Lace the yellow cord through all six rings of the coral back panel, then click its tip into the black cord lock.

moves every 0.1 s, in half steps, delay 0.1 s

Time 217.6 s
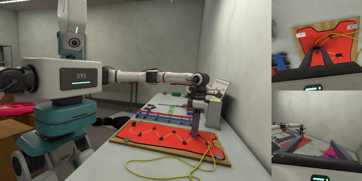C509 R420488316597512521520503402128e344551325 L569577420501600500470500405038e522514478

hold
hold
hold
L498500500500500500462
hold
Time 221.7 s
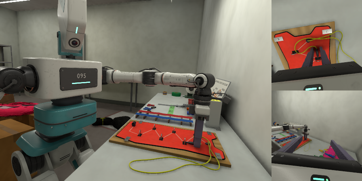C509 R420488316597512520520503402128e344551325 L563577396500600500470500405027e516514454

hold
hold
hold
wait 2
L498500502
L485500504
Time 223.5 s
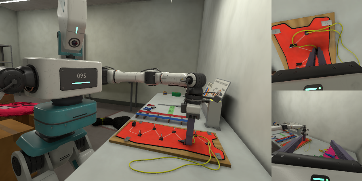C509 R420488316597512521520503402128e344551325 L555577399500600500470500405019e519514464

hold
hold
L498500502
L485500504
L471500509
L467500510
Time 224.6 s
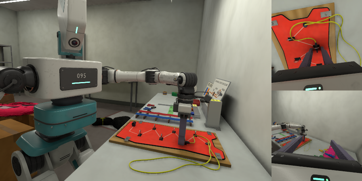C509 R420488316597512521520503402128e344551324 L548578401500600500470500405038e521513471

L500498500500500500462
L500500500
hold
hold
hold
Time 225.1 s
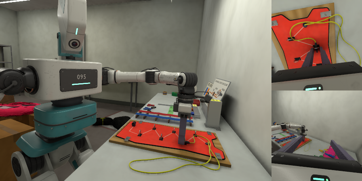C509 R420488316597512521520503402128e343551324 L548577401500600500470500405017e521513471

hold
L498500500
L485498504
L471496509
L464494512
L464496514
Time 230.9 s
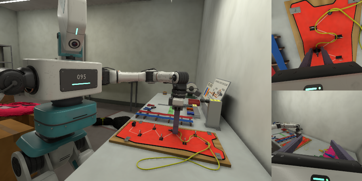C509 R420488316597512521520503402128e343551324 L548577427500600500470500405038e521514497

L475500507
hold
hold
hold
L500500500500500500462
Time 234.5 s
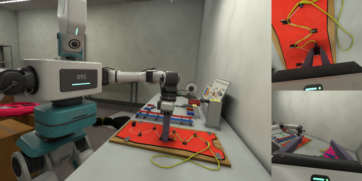C509 R420488316597512521520503402128e343551324 L532577406500600500470500405027e522513480

L531500489
L531500489
L523500492
hold
hold
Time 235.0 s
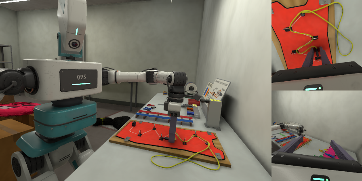C509 R420488315597512520520503402128e343551324 L539577404500600500470500405027e522513477

hold
L500500500500500500473
hold
hold
hold
hold
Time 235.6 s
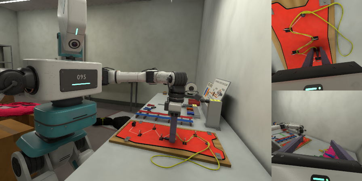C509 R420488316597512521520503402128e343551324 L539577404500600500470500405019e522513477

hold
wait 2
L492500503
L477500508
L467500510
L467498510
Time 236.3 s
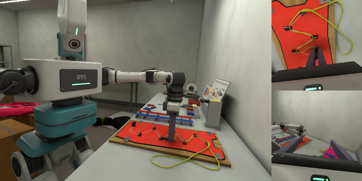C509 R420488316597512521520503402128e343551324 L537577404500600500470500405011e522513478

L475498507
L487500505
hold
hold
hold
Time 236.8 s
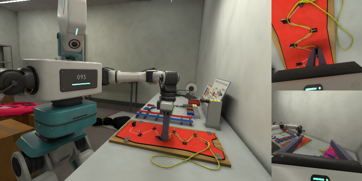C509 R420488316597512521520503402128e343551324 L531577406500600500470500405011e522513481

L500500500500500500527
hold
hold
hold
hold
hold
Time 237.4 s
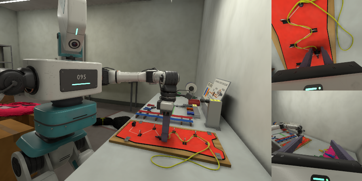C509 R420488316597512521520503402128e343551324 L531577406500600500470500405038e522513481

L492500501
L477500508
L469500511
L469500511
L477500508
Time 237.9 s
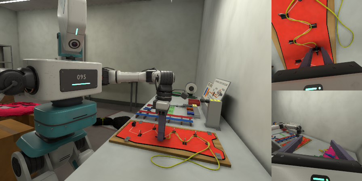C509 R420488316597512521520503402128e343551324 L526577408500600500470500405038e522513482

L488500503
hold
hold
hold
L500500500500500500462
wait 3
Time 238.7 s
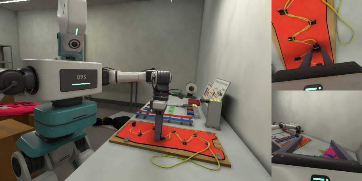C509 R420488316597512521520503402128e343551324 L524577408500600500470500405038e522513483

hold
hold
hold
hold
L494500503
L479498506
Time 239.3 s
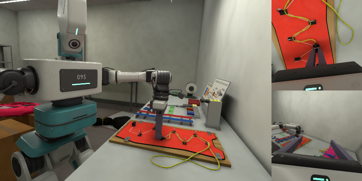C509 R420488316597512521520503402128e343551324 L524577408500600500470500405011e522513483

L467496510
L462494512
L472496517e499490512
L491498525
L516498538
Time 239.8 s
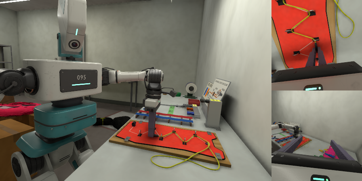C509 R420488315597512521520503402128e343551324 L516576412500600500470500405011e522512486

L537500552
L547502566
L546500575
L538500577
L527502569
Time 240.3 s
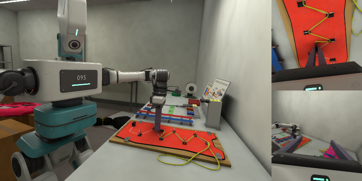C509 R420488316597512521520503402128e343551324 L526576429500600499470499405011e520513502

L512504542
L494504501
L490504481
L494502485
hold
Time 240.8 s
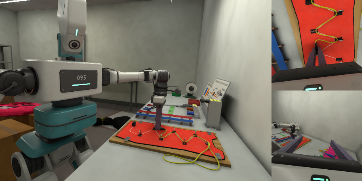C509 R420488315597512521520503402128e343551324 L527577434500600500470500405011e519514508

hold
hold
L500500500500500500516
hold
hold
hold
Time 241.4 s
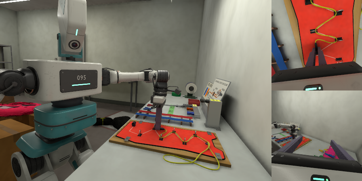C509 R420488316597512521520503402128e343551324 L527577433500600500470500405021e519514508

hold
hold
L508500497
L523500492
L531500489
L533500490
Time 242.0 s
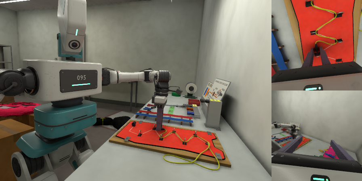C509 R420488316597512521520503402128e343551324 L530577433500600500470500405027e519514507

L525500493
hold
hold
hold
hold
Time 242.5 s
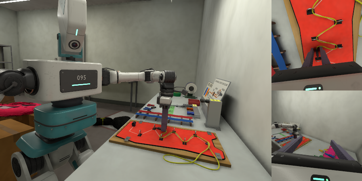C509 R420488316597512521520503402128e343551324 L535577431500600500470500405027e520514505

L500500500500500500473
hold
hold
hold
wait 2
L498500502
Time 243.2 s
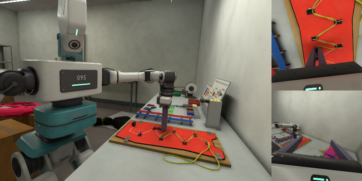C509 R420488316597512521520503402128e343551324 L535577431500600500470500405011e520514505

L483500506e497490510
L469500511e496494514
L465500510e496500514
L469502509e497500512
L481500506
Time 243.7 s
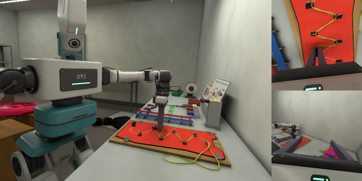C509 R420488316597511520520503402128e343551324 L529577433500600500470500405011e519514507

hold
L500500500
hold
L500500500500500500527
hold
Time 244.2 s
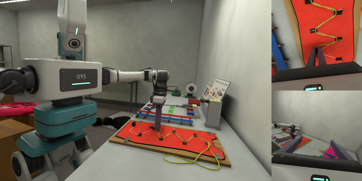C509 R420488316597512521520503402128e343551324 L527577434500600500470500405011e519513508

hold
hold
L498500500
L485500504
L471500509
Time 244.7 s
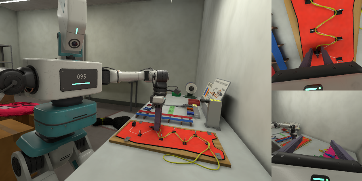C509 R420488316597512521520503402128e343551324 L526577434500600500470500405038e519513508

L467500510
L471500509
L483500506
L494500501
hold
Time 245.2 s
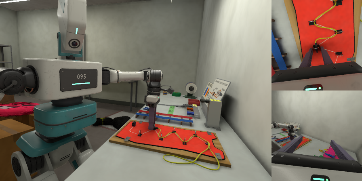C509 R420488316597512521520503402128e343551324 L520577436500600500470500405038e518514511

hold
L500500500500500500462
hold
hold
hold
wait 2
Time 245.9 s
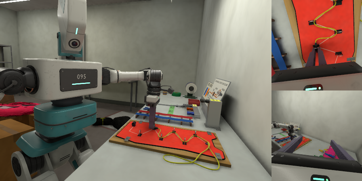C509 R420488316597512521520503402128e343551324 L520577436500600500470500405011e518514511

L498500502
L485498504
L473496509
L465496510
L463496508
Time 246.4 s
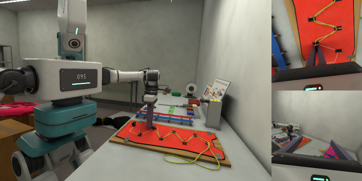C509 R420488316597512521520503402128e343551324 L516577437500600500470500405011e518514512

L473498493
L485498474
L496500447
L502500428
L497500415e516488413
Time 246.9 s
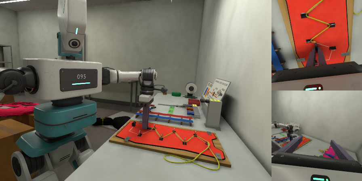C509 R420488316597512520520503402128e343551324 L511576430500600500470500405011e519513506

L491500413e511492415
L485500420e505496418
L483504438
L490504481
L500504518
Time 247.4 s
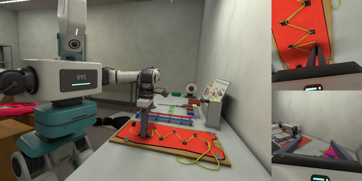C509 R420488315597512520520503402128e343551324 L508577410500600500470500405011e522512484

L502504522
L501502508
hold
hold
L500500500500500500516
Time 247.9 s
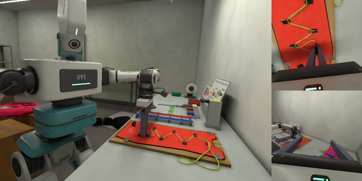C509 R420488316597512521520503402128e343551324 L508577413500600500470500405011e522512487

hold
hold
hold
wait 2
L504500500
L517500496
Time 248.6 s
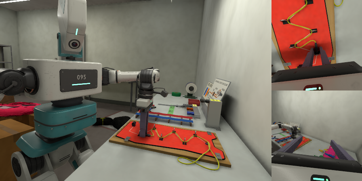C509 R420488316597512521520503402128e343551324 L508577413500600500470500405027e522512487

L529502491
L531502489
L529500491
L517498496
hold
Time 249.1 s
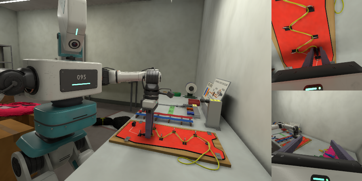C509 R420488316597512520520503402128e343551324 L514577411500600500470500405027e522513486

L500500500
hold
L500500500500500500473
L500500500
hold
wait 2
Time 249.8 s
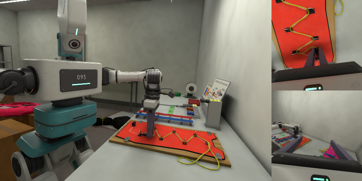C509 R420488316597512521520503402128e343551324 L515577411500600500470500405011e522513486

hold
L498500500
L483500504
L469500509
L467500510
L471500509
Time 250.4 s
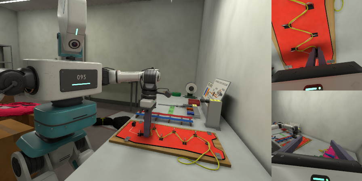C509 R420488316597512521520503402128e343551324 L511577412500600500470500405011e522513486

L481500506
hold
hold
hold
L500500500500500500527
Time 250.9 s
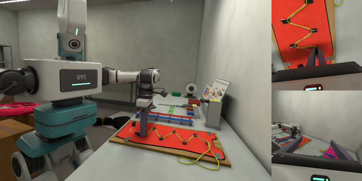C509 R420488316597512521520503402128e343551324 L507577413500600500470500405011e522513487

hold
hold
hold
hold
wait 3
L492500503
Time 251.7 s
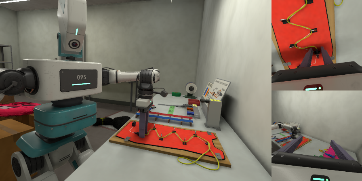C509 R420488316597512521520503402128e343551324 L507577413500600500470500405038e522513487

L477500508
L469500511
L469500509
L477500508
L488500503
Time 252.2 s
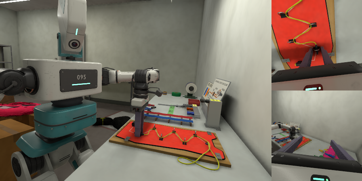C509 R420488316597512521520503402128e343551324 L502577415500600500470500405038e522512488

hold
L500500500
hold
L500500500500498500462
hold
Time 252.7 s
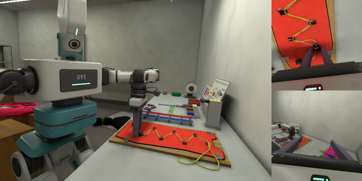C509 R420488316597512521520503402128e343551324 L500577416500600500470500405038e522512488

hold
hold
hold
hold
hold
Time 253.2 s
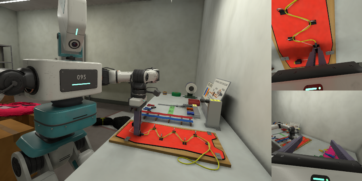C509 R420488316597512521520503402128e343551324 L500577416500600500471500404011e522512487

hold
L492500503
L479500508
L477500508
L488500503
hold
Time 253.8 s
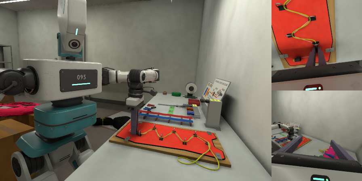C509 R420488316597512521520503402128e343551324 L497577417500600500471500404011e522512488

L500500500
hold
L500500500500500500516
hold
hold
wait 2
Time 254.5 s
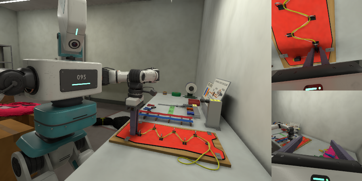C509 R420488316597512521520503402128e343551324 L496577417500600500471500404027e522512487

hold
L508500499
L523500494
L525500493
hold
